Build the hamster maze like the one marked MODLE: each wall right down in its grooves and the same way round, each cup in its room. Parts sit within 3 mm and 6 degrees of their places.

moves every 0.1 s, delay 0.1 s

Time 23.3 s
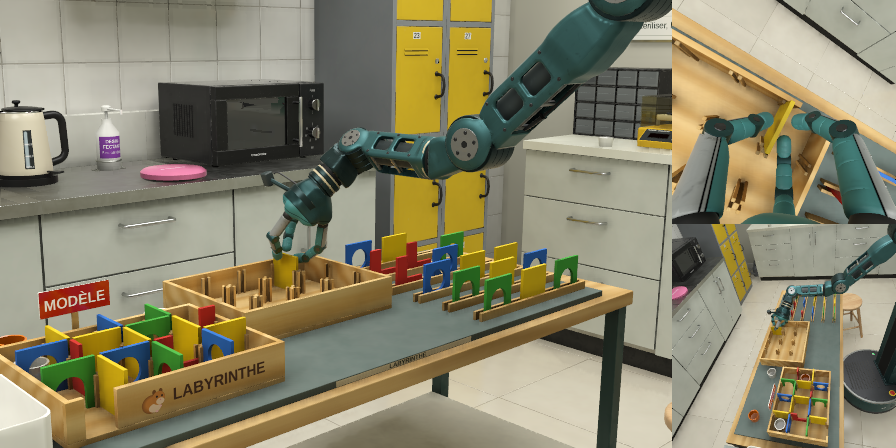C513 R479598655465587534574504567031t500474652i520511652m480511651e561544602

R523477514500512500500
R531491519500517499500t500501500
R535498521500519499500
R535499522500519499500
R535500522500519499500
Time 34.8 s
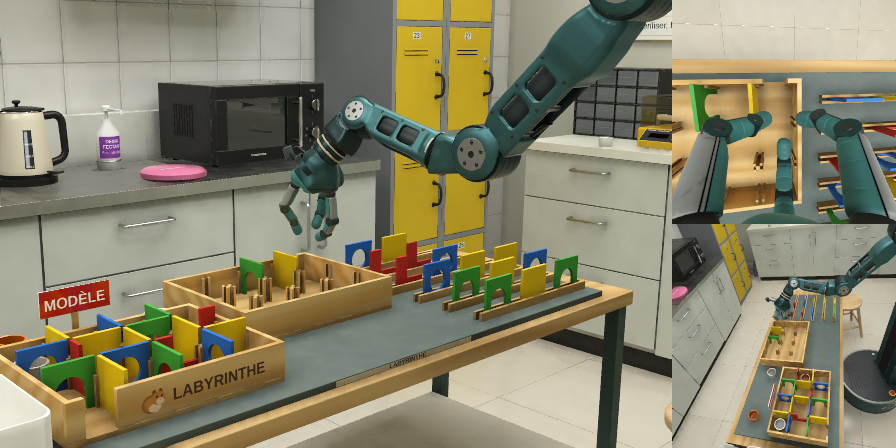C513 R492590658490595529598506517034t500475652i522513652m478512652e562546599

R531500519494518498500
R531500519494518499500
R531499519495519500500
R531500519495519500500
R531500519494518500500
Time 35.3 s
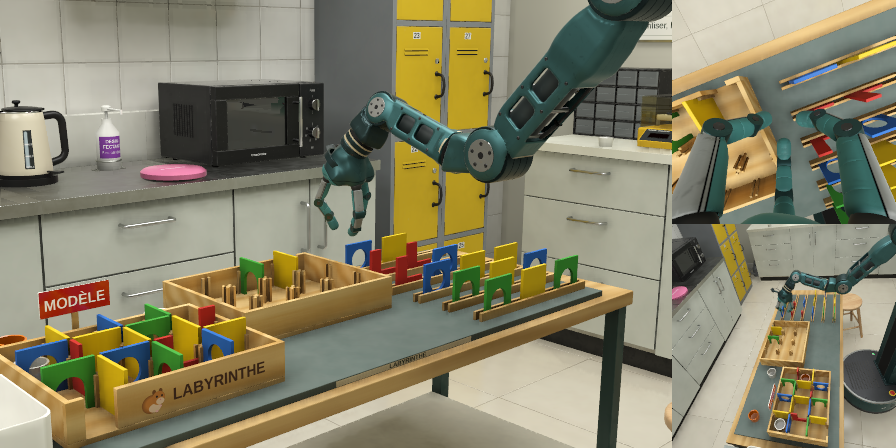C513 R511590669500598520598504479034t500475652i522513652m478512652e569547604

R532500519494518500500
R532500519495518501500
R532500520495518501500
R532499520495518502500
R532500519495518502500
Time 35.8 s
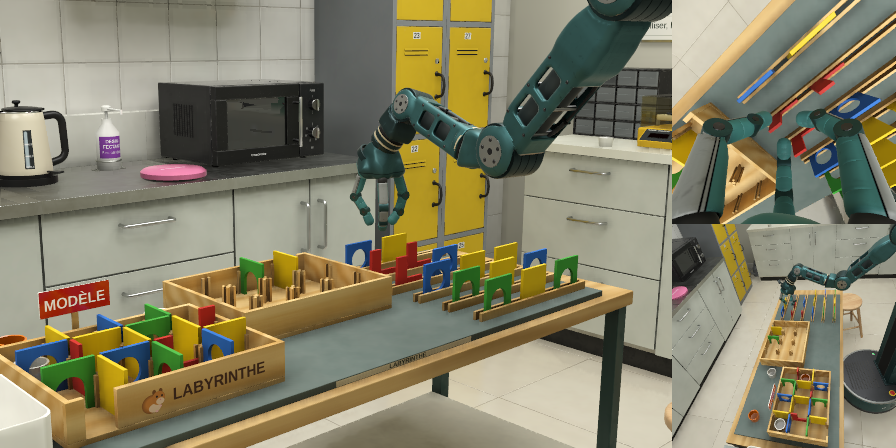C513 R526590678503600509587502450034t500475652i522513652m478512652e573546609

R532502518495518502500
R529507517496516502500
R524513515497514502500
R515518509498509502500
R507519504499504501500
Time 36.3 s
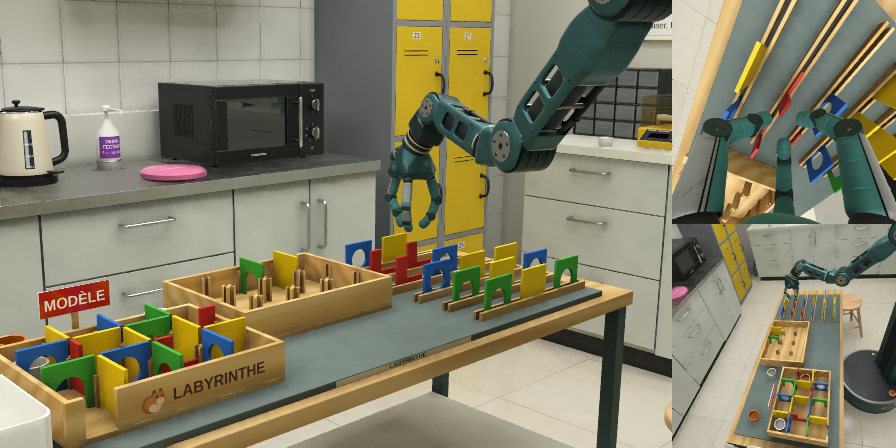C513 R541594687500600501568500427034t500475652i522513652m478512652e580545614

R502513500
R500505500
hold
hold
R499505499500501500500t500502500i498499500m502499500
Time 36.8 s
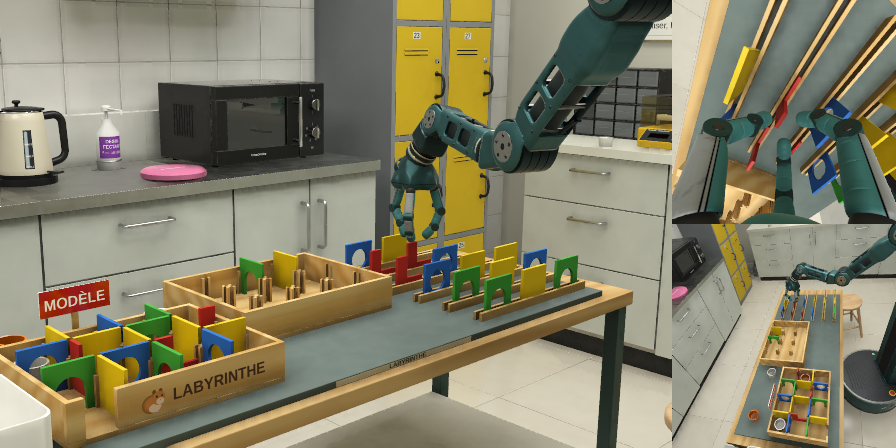C513 R542599687500600500567500426034t500475652i522513652m478512652e581545614

R499511499t500505500i496498500m504498500
R499513499
R500511500t500505500i496498500m504498500
R500509500t500505500i496498500m504498500
R500506500i496498500m504498500
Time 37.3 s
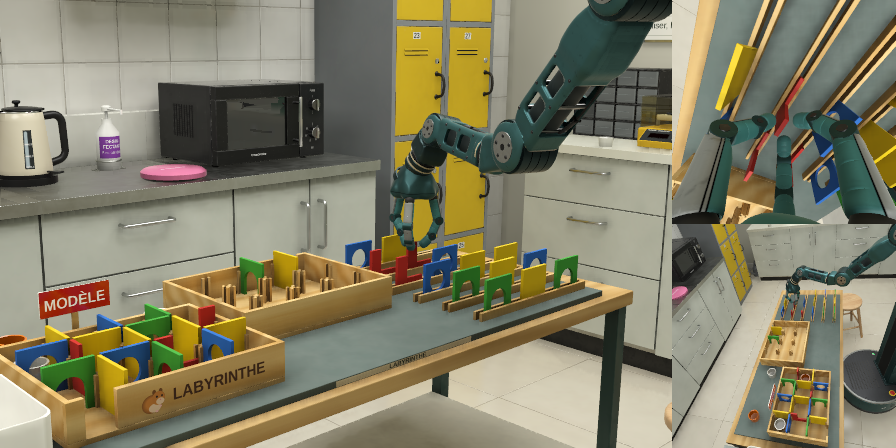C513 R542604687500600500566500425022t500482652i517510652m483510652e581545614

R500503500t500505500i496498500m504498500
Rt500504500i496498500m504498500
Rt500505500i496498500m504498500
Rt500505500i496498500m504498500
Rt500499500i496498500m501500500
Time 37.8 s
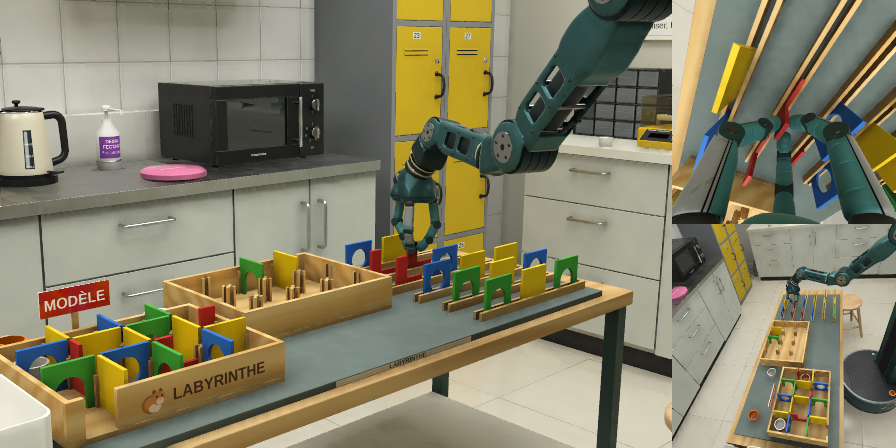C513 R542605687500600500566500425011t500487653i513507653m488507653e581545614

Ri495497500
Rt500499499i495497499
Rt500505498i497498498m504498498
Rt500512495i491495494m512493494
R500498500t500517492i484491489m518490489
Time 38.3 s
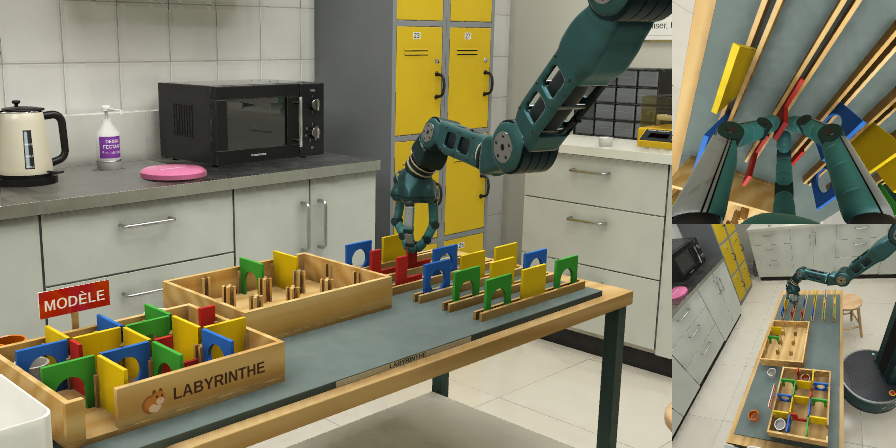C513 R542605687500600500566500425006t500487652i509505652m491505652e581546614

R500489500t500517491i482489487m518490488
R500478500t500518490i484490489m514491490
R500466499t500517491i486491490m513492491
R499457498500499500500i486491490m513492491
R494457494500494500500i486490490m513491491
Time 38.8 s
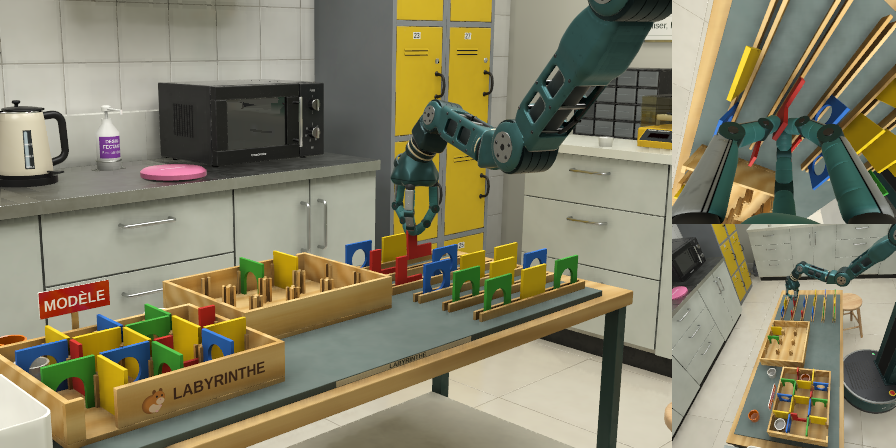C513 R541592687499600500567501425002t500487653i506504651m493504650e580545614

R488464488500489499500i487490490m512491491
R483479482500485500500i487490490m512491491
R481492479500482500500i487490490m512491491
R480500478499481500500t500518490i487489490m512491491
R480501479499480500500i488489490m512490491
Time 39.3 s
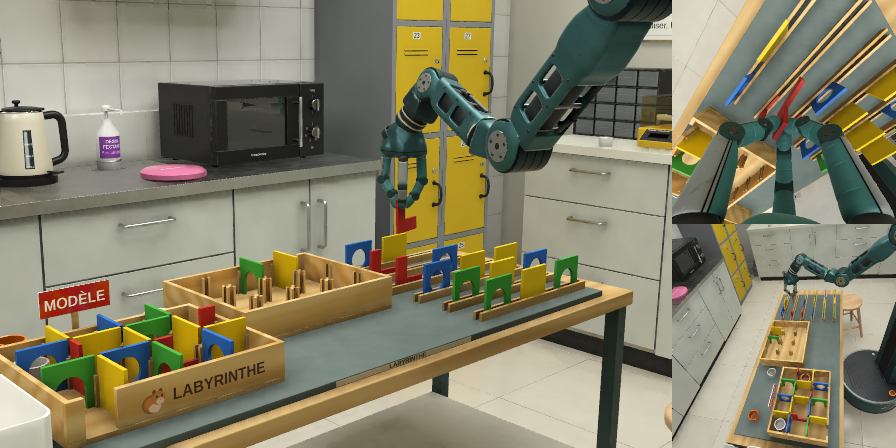C513 R534581679500600501583501444002t500487653i506504651m493504650e578545613

R480500479500480500500i488489490m511490491
R480500479500481501500i488489490m511490491
R480500478500481501500i488488490m511490491
R480500478500481501500i489488491m511490492
R480500479500481500500i489488491m511489492
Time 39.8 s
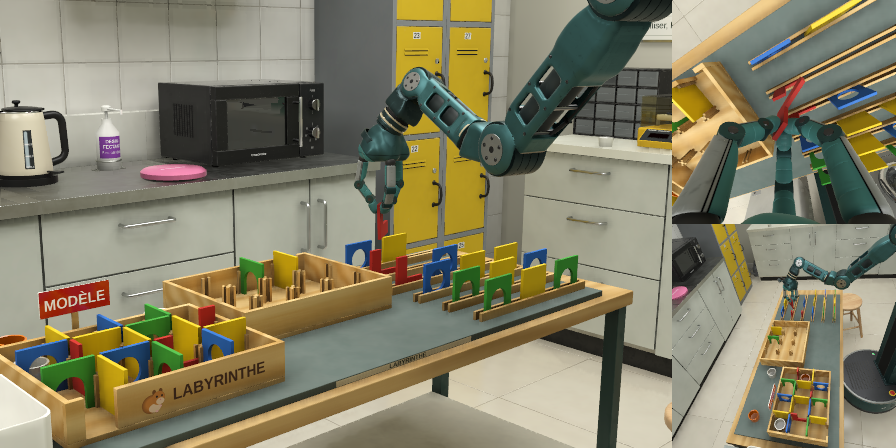C513 R522581666498600501598502481002t500487653i506504651m493504650e574546609

R481500479499481500500i489488491m511489492
R480500479499481501500i489487491m510489492
R480500479500481501500i489487491m510489492
R480500479500481500500i490487491m510489492
R480500478499481500500i490487491m510489492
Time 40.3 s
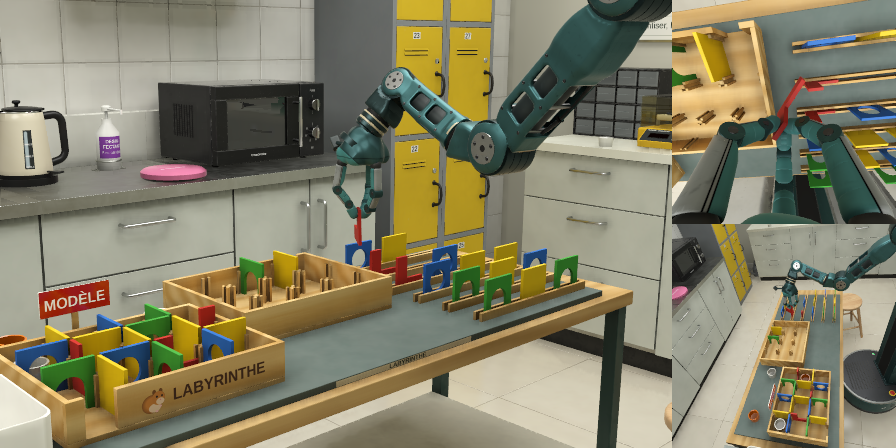C513 R512582655498600500599502516002t500487653i506504651m493504650e568545608

R480500478499481501500t500519490i490487491m510489492
R480500478500481501500i490487491m509488492
R480499479500481501500i490487491m509488492
R481500479499481500500t500519489i491487491m509488492
R482501480499482500500i491487491m509488492
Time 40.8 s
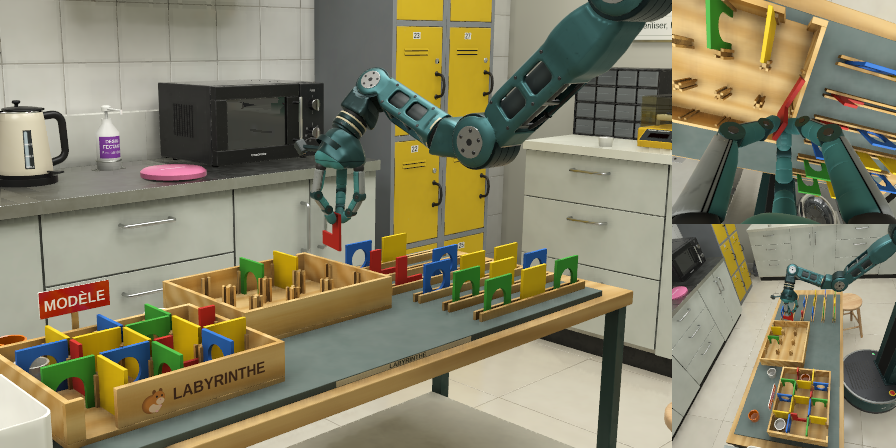C513 R501582643498600499587503550002t500487653i506504651m493504650e562541606

R484502483500484501500i491486491m509488492
R487504487500488501500i491486491m508488492
R491504491499492500500i491486492m508488492
R496502495499496500500i492486492m508488493
Ri492486492m508488493
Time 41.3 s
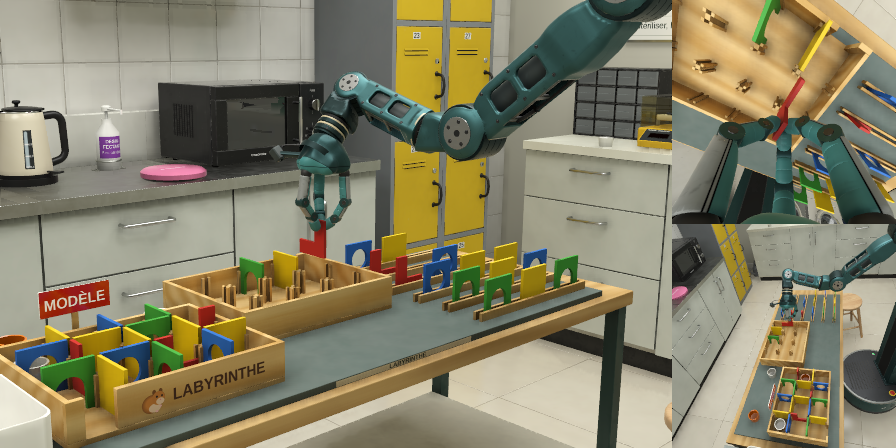C513 R495583637497600497575504566002t500487652i506504651m493504650e557538605

Ri492486492m508488493
R500500500i492486492m507488493
R500501500i492486492m507488493
R501505500i493486492m507488493
R501511500i493486493m507488494
R501515500i493486493m507488494
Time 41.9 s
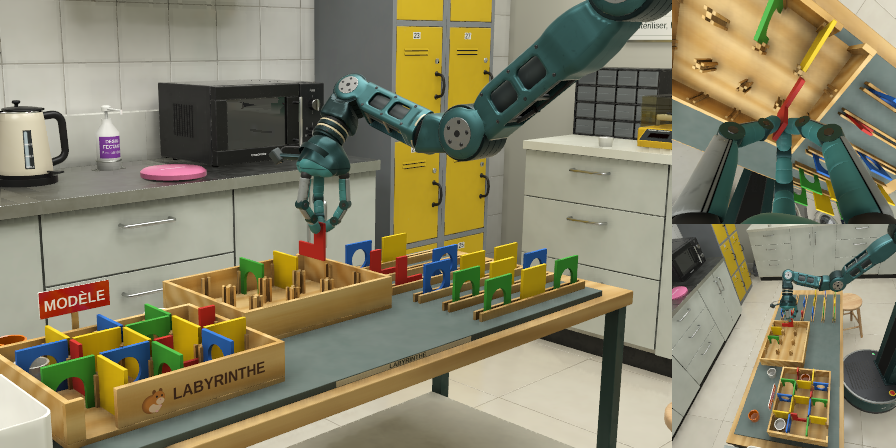C513 R495586636497600497575504566002t500487652i507504651m493504650e557539605

R500517500t500520489i493486493m506488494
R500518500i493486492m506487493
R500518500i493486492m506487493
R500518500i493486492m506487493
R500519500i493486493m506487493
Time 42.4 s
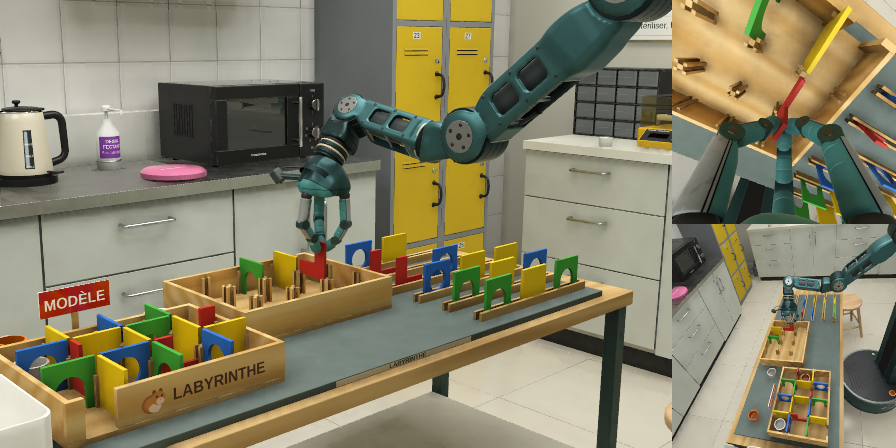C513 R495594636497600497575504566002t500487652i506504650m493504650e558540604

R499521501t500520488i494487494m505487494
R498519502i494487494m505487494
R499515502i494487494m505487494
R499509501i494487494m505487494
R500508501500500500500i494487494m505487494
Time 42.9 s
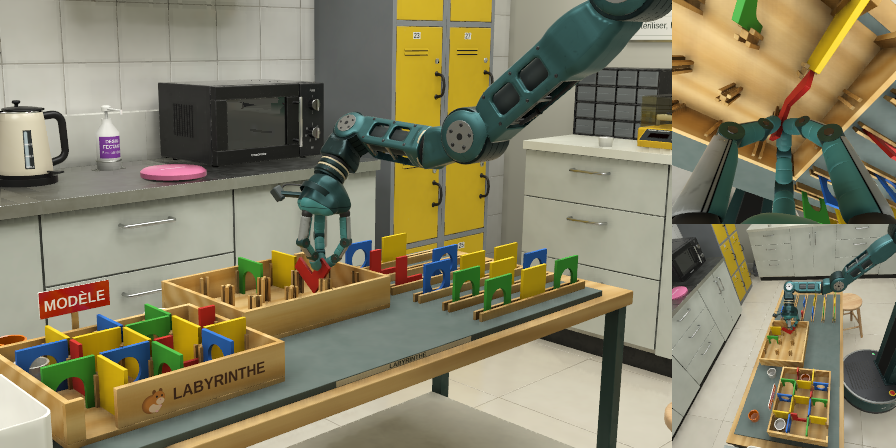C513 R495601636497600497575504566002t500487652i506504650m493504650e558540604

Ri494487494m505487494
Ri494487494m505487494
Ri494487494m505487494
R499507501i494487494m505487494
R499502501i494487494m505487495
R499496501i494487494m505487495
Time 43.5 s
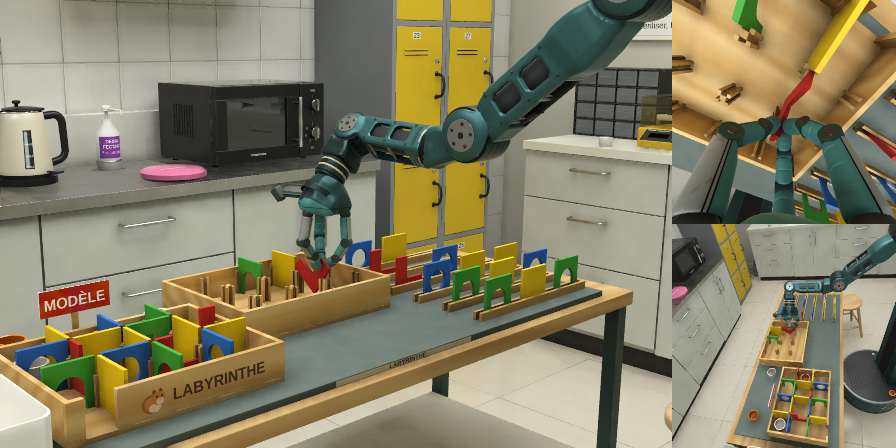C513 R495601636496600497575505566002t500487652i506504650m493504650e558540605

R499487501i494487494m505487495
R499477501i494487494m505487494
R500472500t500521488i493487493m505487494
R501470500i493487493m505487494
R500475500i493487493m505487494
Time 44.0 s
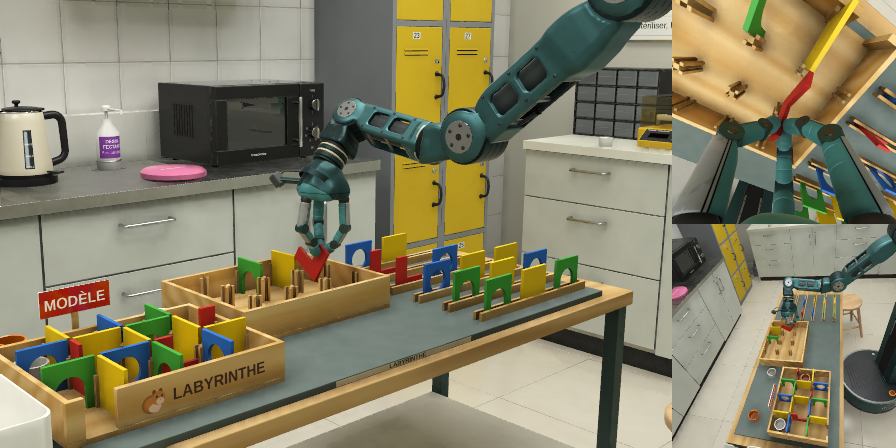C513 R495593637497600497575504566002t500487652i507504650m493504650e558540605

R499482500i493487493m505487494
R499491500i493487493m505487494
R500497500i493487493m505487494
Ri493487493m505487494
Ri493487493m505487494
